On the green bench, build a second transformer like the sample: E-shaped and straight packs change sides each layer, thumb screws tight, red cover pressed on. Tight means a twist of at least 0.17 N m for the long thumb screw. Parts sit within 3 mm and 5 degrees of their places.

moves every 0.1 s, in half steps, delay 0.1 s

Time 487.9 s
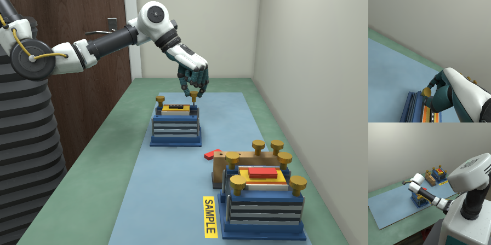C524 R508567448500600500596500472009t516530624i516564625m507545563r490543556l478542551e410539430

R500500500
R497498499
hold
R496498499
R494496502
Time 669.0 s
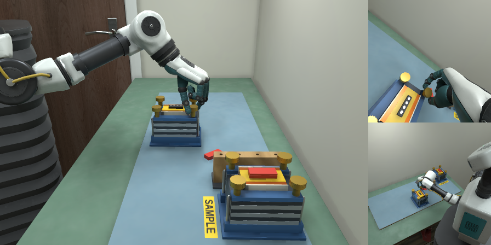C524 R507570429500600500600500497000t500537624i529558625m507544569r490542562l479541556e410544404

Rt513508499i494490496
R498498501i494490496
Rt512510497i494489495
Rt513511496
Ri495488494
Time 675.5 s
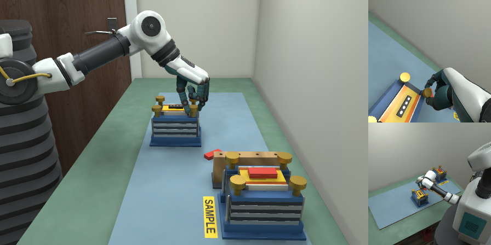C524 R507570429501600500600499497006t507532624i522562626m507544569r490542562l479541556e410544403

Rt512516495
Rt504500500i496501500
Rt502497500i498503500
Rt501495500i499505500
Rt499497500i502503500
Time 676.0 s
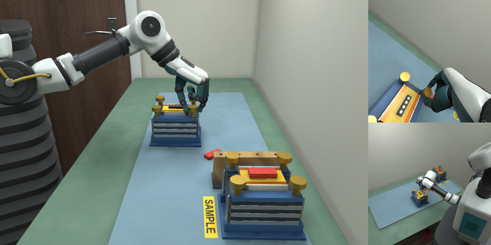C524 R507571429500600500600500497011t512529624i515565626m507544569r490542562l479541556e410544403

Rt493500500i507501500
Rt487504500i512496500
Rt486507500i513493500
Rt492508499i508492499
Rt502511499i500490498
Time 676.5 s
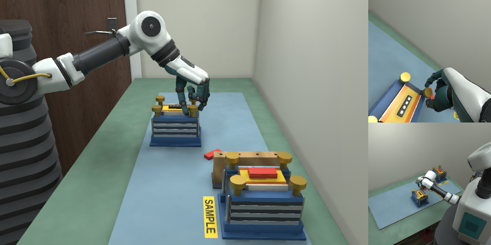C524 R507571429500600500600500497010t501529625i527564626m507544569r490542562l479541556e410544404

Rt510514498i494487496
Rt512514498i492486495
Rt513508499i494489496
Ri495490496
Rt513509498i495489496
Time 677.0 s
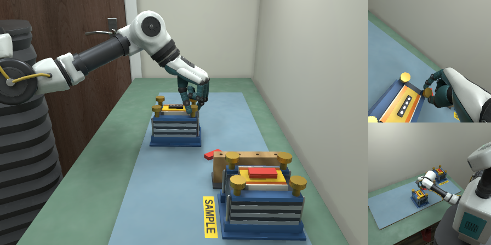C524 R507571429500600500600500497000t502536624i527559625m507544569r490542562l479541556e410544404

Rt512510497i494489495
Rt513511496i494488495
Rt513513496i494488495
Rt512514495i495487495
Rt511515495
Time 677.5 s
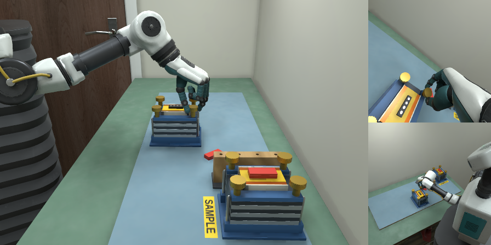C524 R507571429500600500600500497007t508531624i521562625m507544569r490542562l479541556e410544404

hold
Rt502499500i498502500
Rt501496500i499505500
Rt500496500i500505500
Rt495498500i505502500
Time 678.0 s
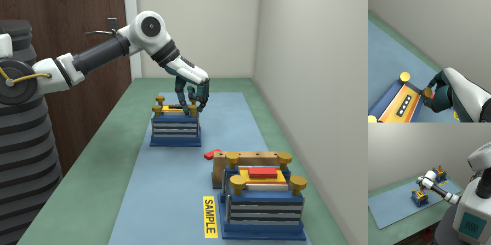C524 R507571429500600500600500497012t513528625i516565625m507544569r490542562l479541556e410544403

Rt489502500i510498500
Rt486506500i513494500
Rt489509499i510492499
Rt498510499i504491499
Rt507513499i496488498
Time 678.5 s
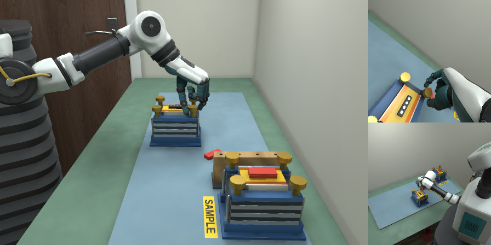C524 R507571429500600500600500497008t499531625i529563625m507544569r490542562l479541556e410544404

Rt512514498i493486496
Rt513508499i493489496
hold
Rt513508498
Rt512510497i494489495
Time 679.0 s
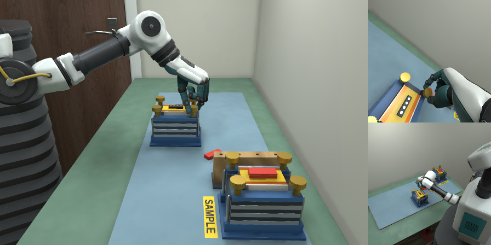C524 R507571429501600500600499497001t503535624i527559626m507544569r490542562l479541556e410544403

Rt513511497i494489495
Rt513512496i494488494
Ri495487495
Rt512515495i496486495
Ri497486495
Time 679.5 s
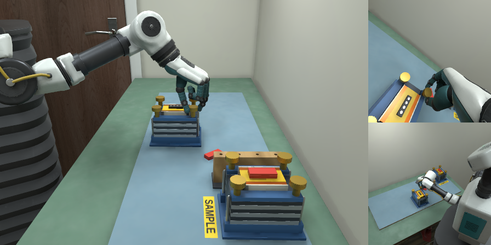C524 R507571429500600500600500497007t509531624i520563625m507544569r490542562l479541556e410544403

Rt504500500i497501500
Rt501497500i498504500
Rt500496499i500505500
Rt497497499i503503499
Rt491500500i509500500
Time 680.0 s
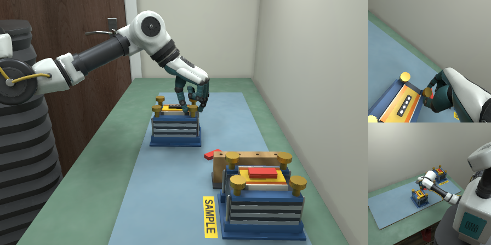C524 R507571429500600500600500497013t513527625i515567625m507544569r490542562l479541556e410544404

Rt487505500i513495500
Rt487508500i513493500
Rt494509499i506492499
Rt503511499i498490498
Rt511514498i493486496
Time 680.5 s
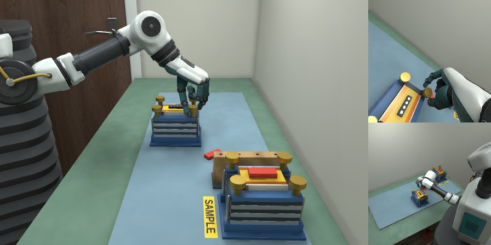C524 R507571429500600500600500497005t498532624i530561625m507544569r490542562l479541556e410544404

Rt512514498i493486496
Rt512508500i494489497
Rt513508499i494490496
Rt513509498i494489495
Rt513510497i494489495
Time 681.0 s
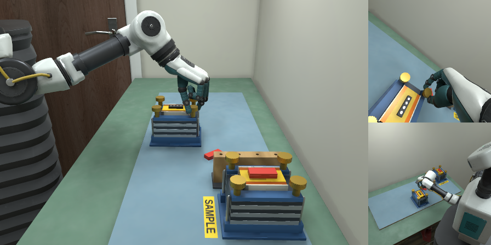C524 R507570429501600500600499497002t504535625i526560626m507544569r490542562l479541556e410544403

Rt512512496i494488495
Rt512513495
Rt512514495i496486495
Ri497486495
hold
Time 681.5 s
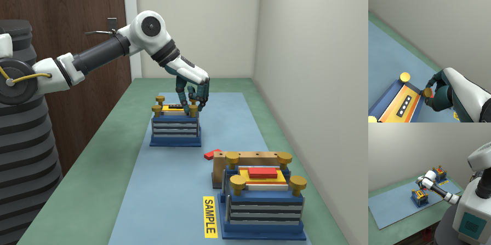C524 R507571429500600500600500497008t510531624i519563626m507544569r490542562l479541556e410544403

Rt502498500i498503500
Rt500496500i499506500
Rt498496500i501505500
Rt494499500i507502500
Rt488503500i511497500
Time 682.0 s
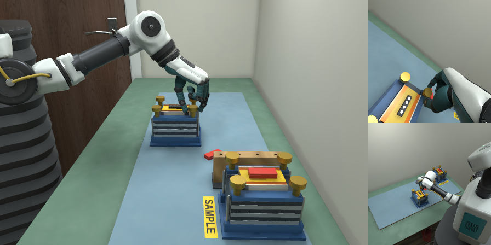C524 R507571429500600500600500497014t513527625i515568625m507544569r490542562l479541556e410544404

Rt486507499i513493499
Rt491508499i509492499
Rt500510499i502491499
Rt508513499i495488497
Rt512514499i492485496
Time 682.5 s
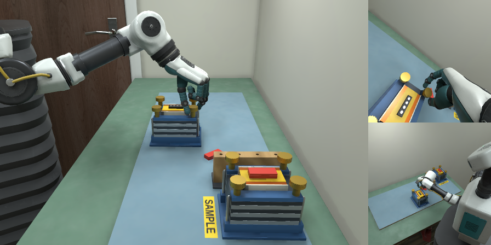C524 R507571429500600500600500497003t499534624i530560625m507544569r490542562l479541556e410544404

Rt513508500i494489497
Rt513508499
Rt513509498i495489495
Rt512510497i494489495
Rt512511496i493488494
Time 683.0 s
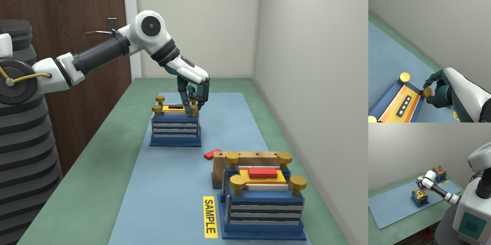C524 R507570429501600500600499497002t504534625i527560626m507544569r490542562l479541556e410544403

Rt512513495i493488494
Rt512514495
Rt511515495i496486495
hold
Rt502499499i497501500
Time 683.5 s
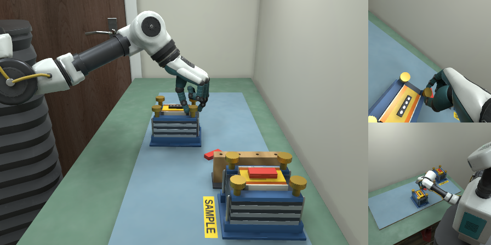C524 R507571429500600500600500497008t511530624i518563625m507544569r490542562l479541556e410544403

Rt501496499i500504500
Rt500496500i501505500
Rt496498500i505503500
Rt490501500i510499500
R498498501t486506500i513494500
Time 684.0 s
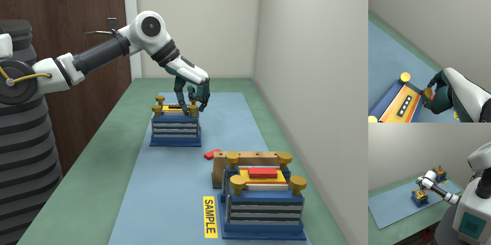C524 R507571429500600500600500497015t513526624i517568625m507544569r490542562l479541556e410544404

Rt487508500i511493500
Rt495509500i504492499
Rt505512499i497489498
Rt512515498i493485496
Rt513509499i493488496
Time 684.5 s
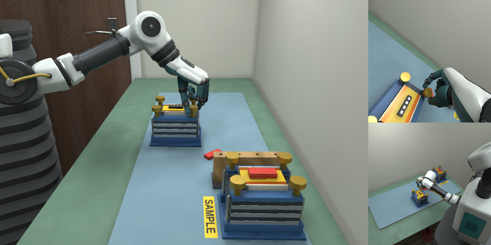C524 R507571429500600500600500497001t500536624i529559625m507544569r490542562l479541556e410544404

Rt513508499i494489496
Ri494489496
Rt512510497i494489495
Rt513511497i494488495
Rt513512496i494488495
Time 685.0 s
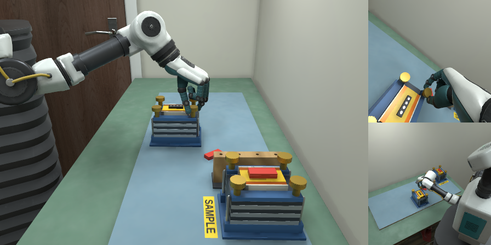C524 R507571429501600500600499497003t504534625i526560626m507544569r490542562l479541556e410544403

Rt512513495i494487494
Rt511515495
Rt510516495i497486495
Rt503500499i498501500
Rt501497499i499503500
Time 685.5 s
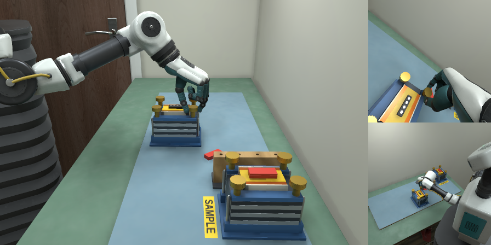C524 R507571429500600500600500497009t512530625i516563625m507544569r490542562l479541556e410544403

Rt500496499i500505500
Rt498497500i502503500
Rt493500500i508501500
Rt487504500i512496500
Rt486508500i513493500
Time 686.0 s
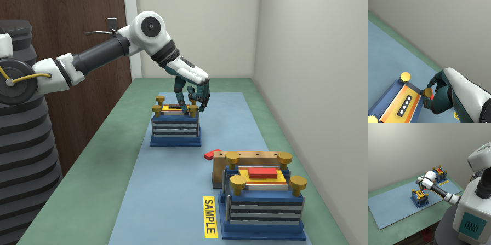C524 R507571429500600500600500497015t511526624i518568625m507544569r490542562l479541556e410544404

Rt492508500i508492500
Rt502511500i500490499
Rt510514498i494486496
Rt512514498i492485495
Rt513507499i494489496
